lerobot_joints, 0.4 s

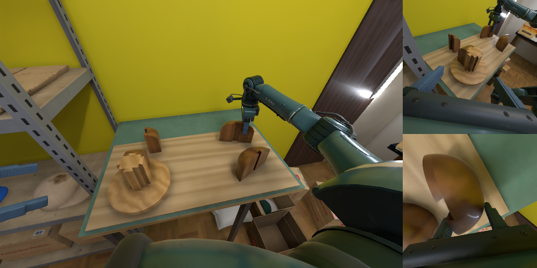R joints 61 48 -49 63 -117 98 -51, 545 -433 84, -1 -2 -100, 85 -53 0, 61. L joints 59 92 -64 124 -44 40 -58, 402 236 229, 37 -79 -50, -90 -43 0, 110. Torso joints 430. Base. Head -22 40. Camera 107 -32 517, 70 -29 -65, -38 -93 0
{"right_j1.pos": 61.4, "right_j2.pos": 47.6, "right_j3.pos": -48.9, "right_j4.pos": 63.3, "right_j5.pos": -116.7, "right_j6.pos": 98.4, "right_j7.pos": -51.1, "right_grip.pos": 56, "left_j1.pos": 58.6, "left_j2.pos": 92.1, "left_j3.pos": -63.8, "left_j4.pos": 123.5, "left_j5.pos": -44.4, "left_j6.pos": 39.8, "left_j7.pos": -57.5, "left_grip.pos": 100, "t1.pos": 429.9, "forward.pos": 0.0, "left.pos": 0.0, "turn_left.pos": 0.0, "pan.pos": -22.3, "tilt.pos": 40.5}

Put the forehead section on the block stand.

{"right_j1.pos": 61.5, "right_j2.pos": 47.3, "right_j3.pos": -49.0, "right_j4.pos": 62.7, "right_j5.pos": -116.6, "right_j6.pos": 98.5, "right_j7.pos": -51.4, "right_grip.pos": 72, "left_j1.pos": 58.6, "left_j2.pos": 92.2, "left_j3.pos": -63.8, "left_j4.pos": 123.6, "left_j5.pos": -44.3, "left_j6.pos": 39.8, "left_j7.pos": -57.6, "left_grip.pos": 100, "t1.pos": 429.9, "forward.pos": -0.1, "left.pos": -0.1, "turn_left.pos": 0.0, "pan.pos": -22.2, "tilt.pos": 40.5}
